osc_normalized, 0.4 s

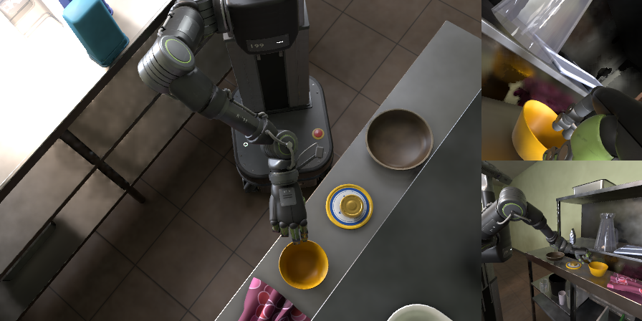R 584 8 95, 42 0 -91, 91 0 42, 23, tips 17 30 114, 25 68 114, 7 70 114, -12 46 63, -26 44 58. Camera 828 -3 1345, -33 -8 -94, 11 99 -12

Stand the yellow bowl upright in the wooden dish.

[0.078, -0.003, -0.169, 0.000, 0.000, 0.000, 0.43, 0.000, 0.000, 0.000, 0.000, 0.000, 0.000, 0.000, 0.000, 0.000, 0.000, 0.000, 0.000, 0.000, 0.000, 0.000]
